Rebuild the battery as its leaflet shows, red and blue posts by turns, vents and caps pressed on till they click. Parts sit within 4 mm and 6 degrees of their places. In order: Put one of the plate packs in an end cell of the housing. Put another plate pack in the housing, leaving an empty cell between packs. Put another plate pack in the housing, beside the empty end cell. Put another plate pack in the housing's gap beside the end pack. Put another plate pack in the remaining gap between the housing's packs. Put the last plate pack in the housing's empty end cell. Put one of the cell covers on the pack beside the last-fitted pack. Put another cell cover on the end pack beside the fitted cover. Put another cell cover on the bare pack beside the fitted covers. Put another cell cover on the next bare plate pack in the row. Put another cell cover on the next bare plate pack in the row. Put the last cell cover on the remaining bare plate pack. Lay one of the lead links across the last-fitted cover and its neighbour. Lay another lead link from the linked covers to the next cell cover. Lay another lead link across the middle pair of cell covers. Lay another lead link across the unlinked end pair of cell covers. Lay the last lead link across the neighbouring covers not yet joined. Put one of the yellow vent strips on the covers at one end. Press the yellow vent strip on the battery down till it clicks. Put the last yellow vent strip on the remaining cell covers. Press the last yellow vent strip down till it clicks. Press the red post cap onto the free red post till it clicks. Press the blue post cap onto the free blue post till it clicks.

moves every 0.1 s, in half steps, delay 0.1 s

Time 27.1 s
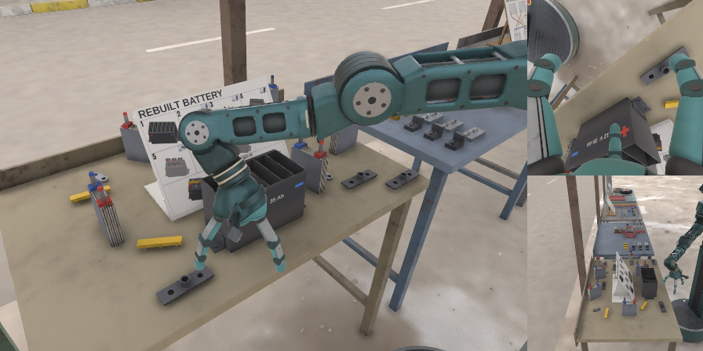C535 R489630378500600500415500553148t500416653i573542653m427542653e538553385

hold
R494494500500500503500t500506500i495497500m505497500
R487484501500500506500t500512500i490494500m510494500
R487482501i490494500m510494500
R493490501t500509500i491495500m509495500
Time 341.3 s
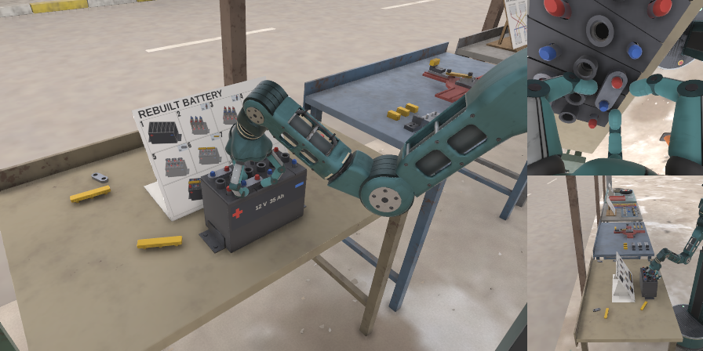C535 R493626423504600500555498417047t500466636i526515636m472516636e555598386

R504434535500502500500t500503500
R505436566500504500500t500504500
R506442588501504502500
R506448598500504503500t500502500
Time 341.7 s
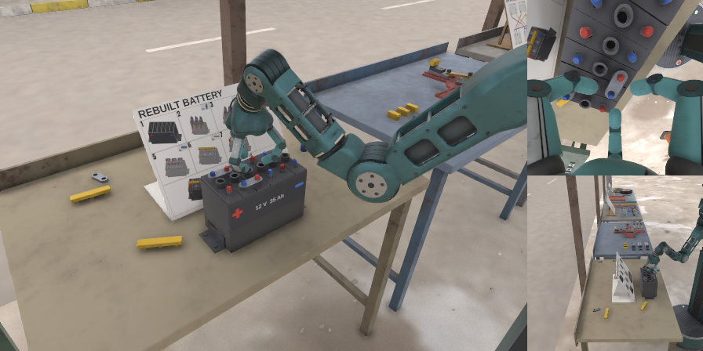C535 R493613430504600500554498416045t500467637i526515637m473515637e549593392

R508450600500504503500
R509448598502506503500
R508448597504506505500
R507450595504504505500
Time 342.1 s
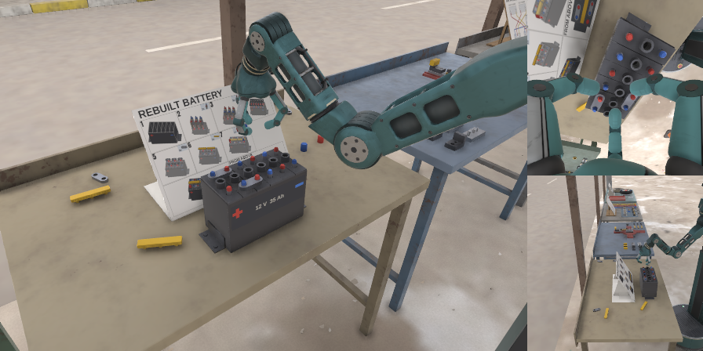C535 R495602451502600500551499414044t500469637i526515637m474515637e546584406

R507452592504504505500
R506456588504504505500
R505464574504504505500
R504472552
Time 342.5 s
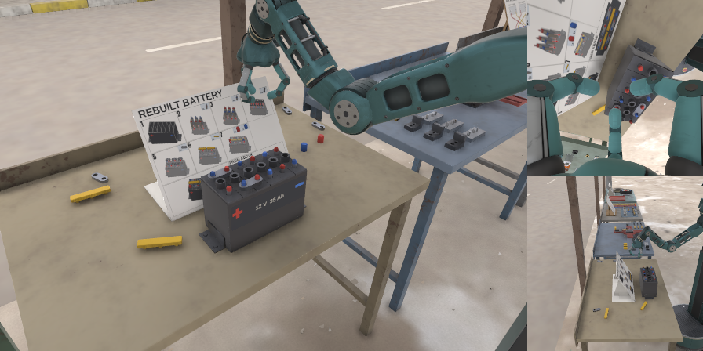C535 R496592471499600502549502413044t500469637i526515637m474515637e545573418

R503482530501502502500
R501492512
hold
hold
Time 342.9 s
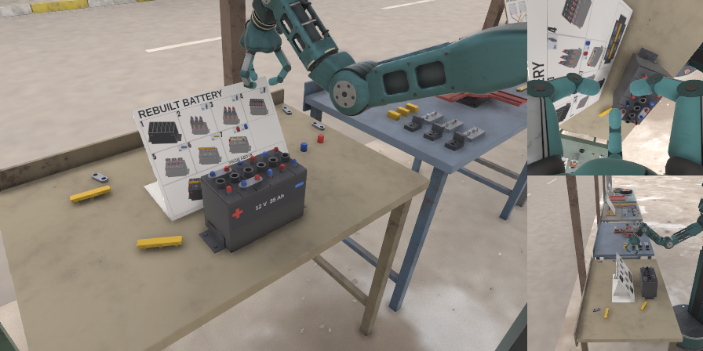C535 R497588479498600503547503412044t500469637i526515637m474515637e545567423

hold
B500500499
B505500495
B514500486
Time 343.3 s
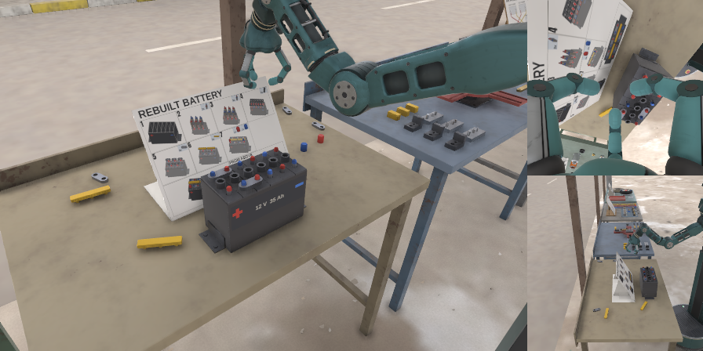C535 R497588480497600503547504412044t500469637i526515637m474515637e545568423

B525500478
R493506508 B535499473
R494506508 B544499466
B551499458
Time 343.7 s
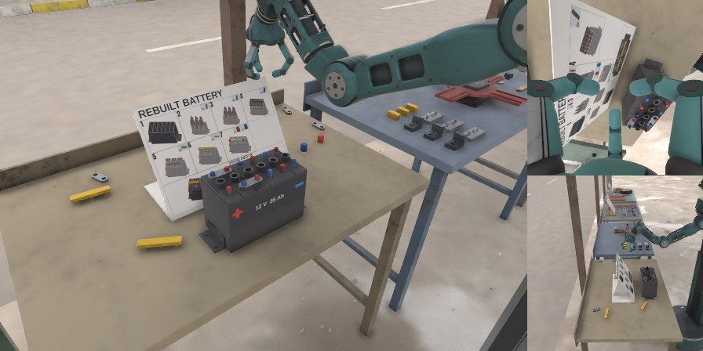C535 R499588496498600503538504408044t500469637i526515637m474515637e542568433

B557499450
B562498443
R502500504 B566498438
B568497435
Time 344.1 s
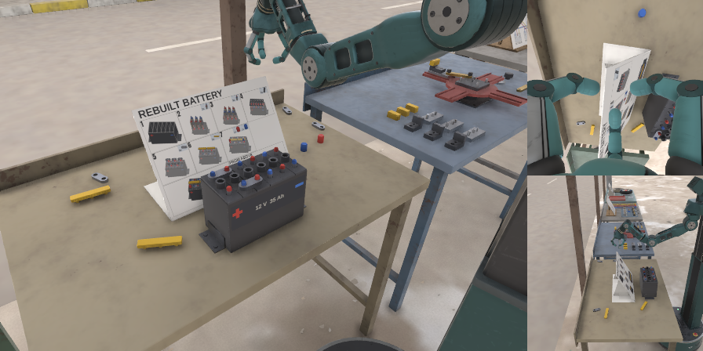C535 R501588527498600504522504403044t500469637i526515637m474515637e534568457

B568497433
B566497434
B563497437
B559498440
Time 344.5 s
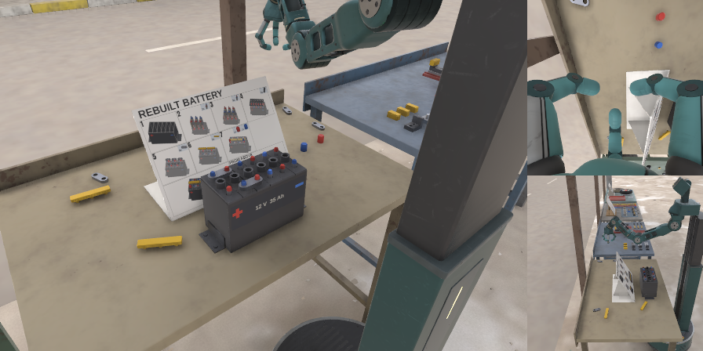C535 R511588563499600504503504400044t500469637i526515637m474515637e530568487

B553498447
B545498453
B536499462
R502498494 B527499473
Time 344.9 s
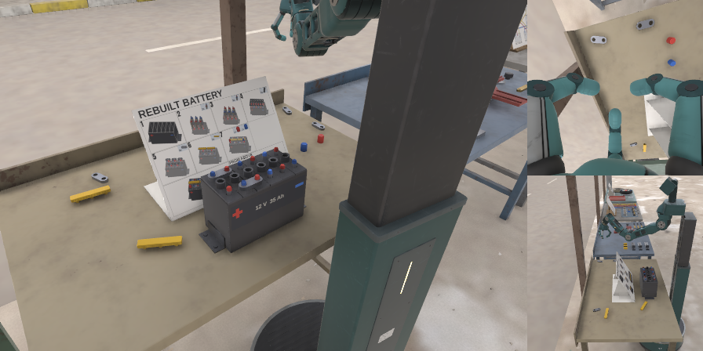C535 R525588588500600504488504401044t500469637i526515637m474515637e532567511

B517500483
R498496493
R498496493
hold
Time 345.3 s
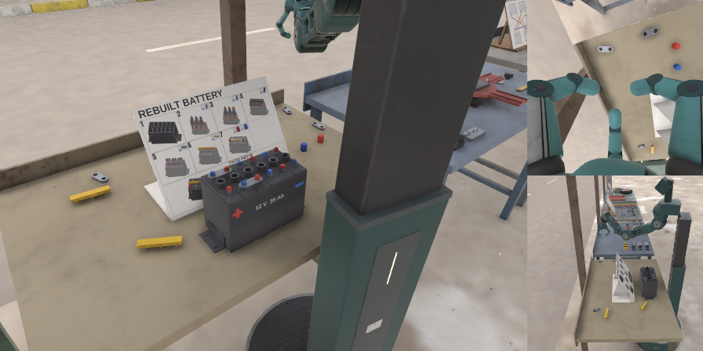C535 R528588594500600504484503401044t500469637i526515637m474515637e532568520

hold
hold
hold
hold
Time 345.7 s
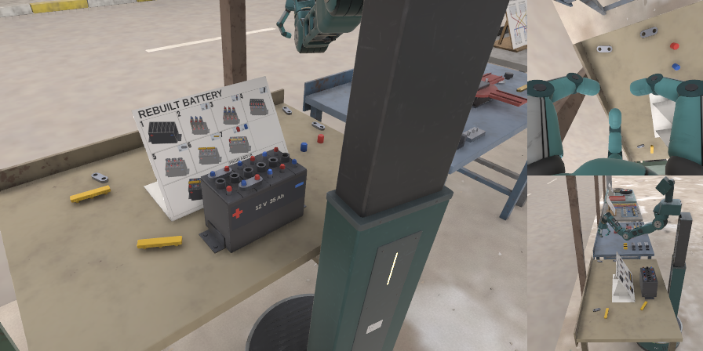C535 R529588593500600504484504401044t500469637i526515637m474515637e533568519

hold
hold
R501502498
R500510500e500510500
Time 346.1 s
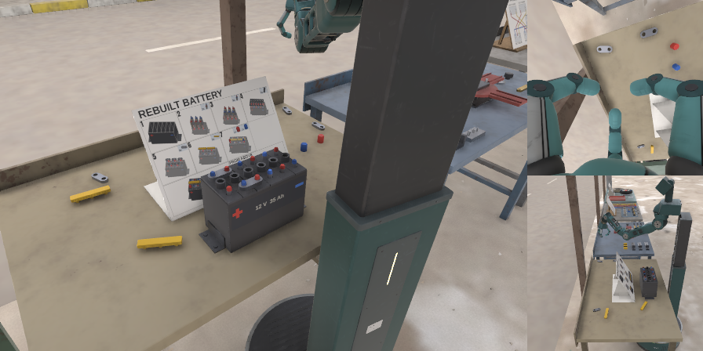C535 R529588593500600504484504401044t500469637i526515637m474515637e533568519

R499524502e500524500
R499536502e499536502
R500544500e500544500
R500550500e501548498
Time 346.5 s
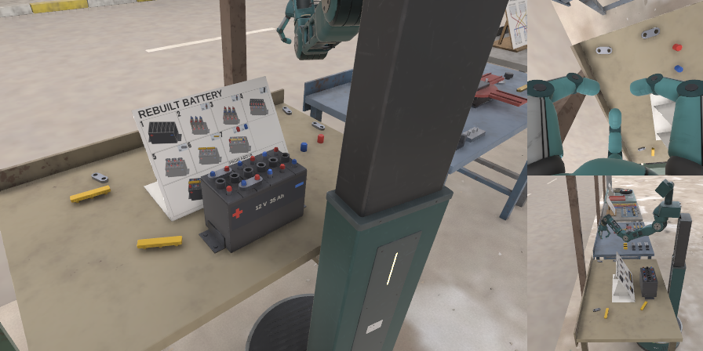C535 R529594594500600504484504401044t500469637i526515637m474515637e533572519

R500552500e501548496
R501548498e501546498
R501542498e500544500
R500546500e500544500
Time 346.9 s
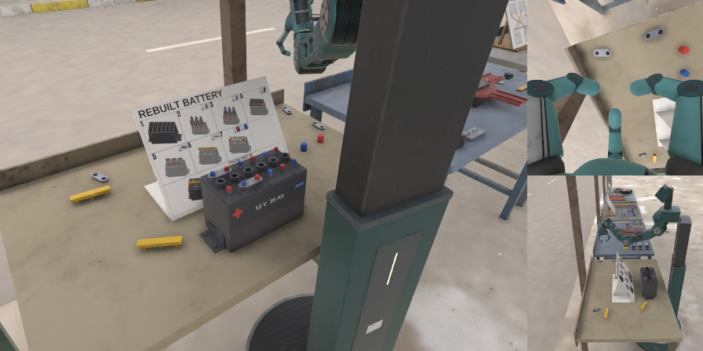C535 R529605593500600504484504401044t500469637i526515637m474515637e533583519

R500542500e500542500
R500542500e500542500
R500540500e500542500
R500542500e500542500
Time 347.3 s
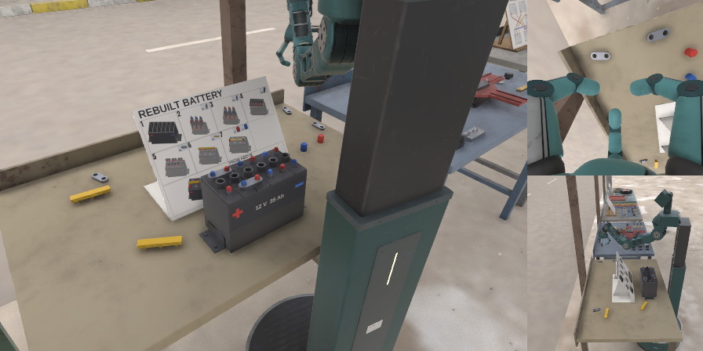C535 R529614593500600504484504401044t500469637i526515637m474515637e533592519

R500540500e500542500
R500542500e500542500
R500540500e500542500
R500542500e500542500
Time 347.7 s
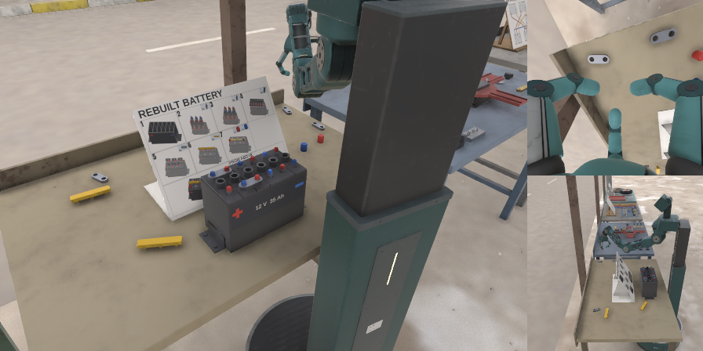C535 R529623594500600504484504401044t500469637i526515637m474515637e533601519

R500542500e500542500
R500538500e500540500
R500528500e499534504
R500516500e499522504
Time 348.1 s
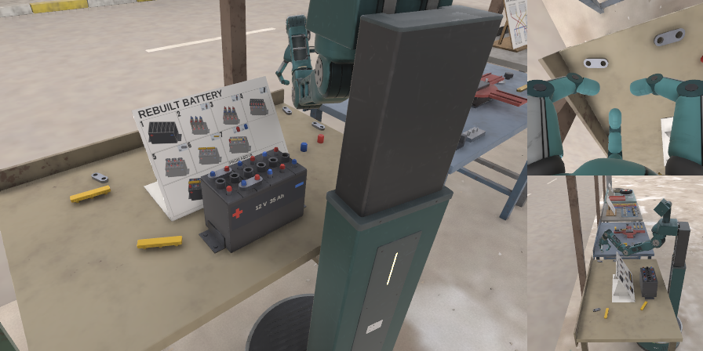C535 R529632594500600504484504401044t500469637i526515637m474515637e533610519

hold
hold
hold
hold
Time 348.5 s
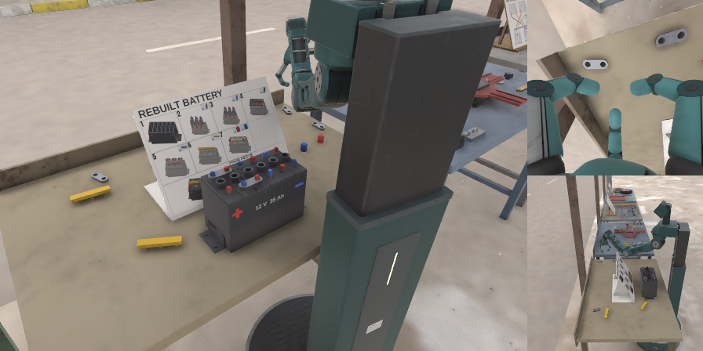C535 R529633594500600504484504401044t500469637i526515637m474515637e533613520

hold
R498508506t500499500i502501500m499501500
R496518515498500499500
R493530527
R491540535498498499500
